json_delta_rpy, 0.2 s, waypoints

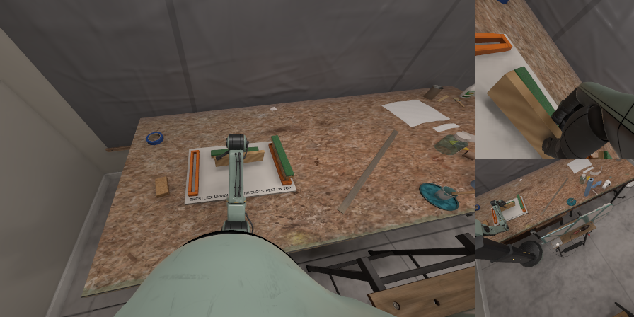R 691 -98 924, 4 -26 -96, 99 13 1, 13, tips 21 38 148, 27 70 150, 5 69 150, -16 66 146. Base. Head -8 50. Camera 106 -11 1604, 63 -9 -77, -14 -99 0

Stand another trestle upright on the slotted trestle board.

{"arm": {"position": {"x": -1.1, "y": 28.7, "z": 2.9}, "rotation": {"roll": 0.0, "pitch": 0.0, "yaw": 9.0}, "grip": 0.00, "thumb": {"thumb_x": -0.3, "thumb_y": 15.3, "thumb_z": -4.5}, "index": {"index_x": -0.4, "index_y": -9.1, "index_z": -3.0}, "middle": {"middle_x": 0.3, "middle_y": -4.3, "middle_z": -1.8}, "ring": {"ring_x": 0.9, "ring_y": -2.6, "ring_z": -1.2}}, "base": {"forward": 0.1, "left": 0.0, "turn_left": 0.0}, "head": {"pan": -0.1, "tilt": -0.1}}
